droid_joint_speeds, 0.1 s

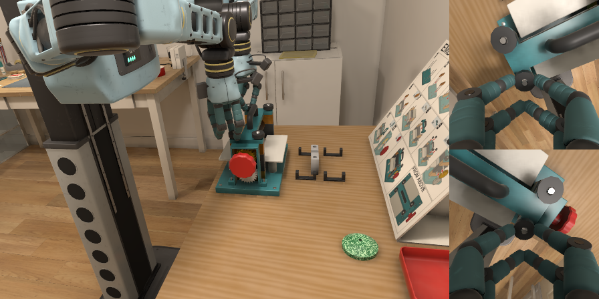R joints 106 40 -109 127 -85 76 -37, 350 -98 942, -1 0 -100, 52 -86 0, 20, tips 19 -18 130, 19 18 131, -19 5 126, -19 -5 126. L joints 86 40 -89 126 -94 90 -29, 351 89 942, -1 0 -100, -42 -91 0, 20, tips 19 18 130, 19 -18 131, -19 -4 126, -19 6 126. Torso joints 692. Base. Camera 546 -757 1257, -26 85 -46, 96 24 -10

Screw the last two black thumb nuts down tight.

[0.00, -0.11, 0.01, -0.02, 0.00, 0.02, 1.23, 0.96, 0.000, 0.000, 0.000, 0.000, 0.008, 0.009, 0.000, 0.010, 0.010, 0.000, -0.010, 0.010, 0.01, 0.05, 0.00, 0.01, 0.00, 0.00, -1.20, 0.97, 0.000, 0.000, 0.000, 0.000, -0.009, 0.010, 0.000, -0.008, 0.013, 0.000, 0.011, 0.011, 0.000, 0.000, 0.000, 0.00]
